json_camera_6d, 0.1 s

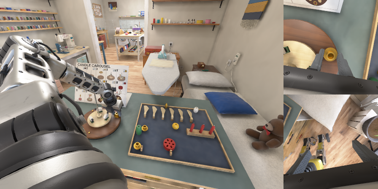R 405 162 -91, 0 83 56, 64 43 -63, 110. L -157 119 696, 8 66 75, 96 16 -24, 34. Base. Head 50 34. Camera 538, 0 -83 -56
{"right": {"position": [0.405, 0.162, -0.091], "rotation": [0.765, -0.360, 0.534, 0.644, 0.427, -0.635], "gripper": 0.110}, "left": {"position": [-0.157, 0.119, 0.696], "rotation": [0.277, -0.733, 0.621, 0.958, 0.156, -0.242], "gripper": 0.034}, "base": [0.000, 0.000, 0.000], "head": [0.871, 0.593]}

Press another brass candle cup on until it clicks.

{"right": {"position": [0.405, 0.162, -0.091], "rotation": [0.765, -0.360, 0.534, 0.644, 0.427, -0.635], "gripper": 0.110}, "left": {"position": [-0.153, 0.101, 0.683], "rotation": [0.277, -0.733, 0.621, 0.958, 0.156, -0.242], "gripper": 0.039}, "base": [0.000, 0.000, 0.000], "head": [0.870, 0.593]}
